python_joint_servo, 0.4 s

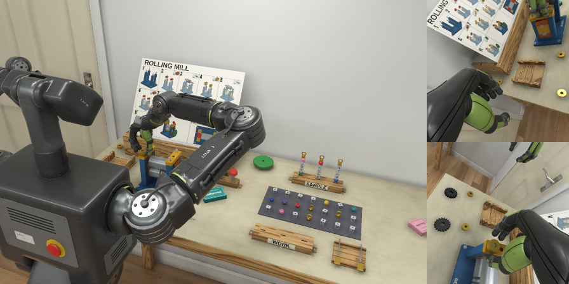R joints 112 26 -103 102 111 -46 -3, 433 38 159, 0 0 -100, 27 96 0, 34, tips 15 22 125, 24 71 126, 6 71 125, -10 40 66, -21 39 60. L joints 85 76 -59 97 106 -82 -21, 453 363 210, 0 0 -100, -71 70 0, 36, tips 15 -21 124, 21 -72 125, 4 -73 125, -12 -73 122, -27 -75 109. Torso joints 367. Base. Camera -484 -546 821, 81 29 -51, 35 -94 2
right.servo_j([1.959, 0.458, -1.794, 1.784, 1.929, -0.810, -0.046])
right.gripper.move(0.034)
right.move_thumb(0.015, 0.022, 0.125)
right.move_index(0.024, 0.071, 0.126)
right.move_middle(0.006, 0.071, 0.125)
right.move_ring(-0.010, 0.040, 0.066)
right.move_little(-0.021, 0.039, 0.060)
left.servo_j([1.484, 1.318, -1.027, 1.687, 1.849, -1.431, -0.370])
left.gripper.move(0.036)
left.move_thumb(0.015, -0.021, 0.124)
left.move_index(0.021, -0.072, 0.125)
left.move_middle(0.004, -0.073, 0.125)
left.move_ring(-0.012, -0.073, 0.122)
left.move_little(-0.027, -0.075, 0.109)
torso.move(0.367)
base.move(0.000, 0.000, 0.000)

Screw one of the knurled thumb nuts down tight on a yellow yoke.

right.servo_j([1.958, 0.468, -1.790, 1.793, 1.932, -0.814, -0.055])
right.gripper.move(0.016)
right.move_thumb(0.015, 0.032, 0.125)
right.move_index(0.024, 0.063, 0.126)
right.move_middle(0.006, 0.062, 0.125)
right.move_ring(-0.010, 0.040, 0.065)
left.move_thumb(0.015, -0.020, 0.124)
left.move_middle(0.004, -0.072, 0.125)
base.move(0.000, 0.000, 0.001)
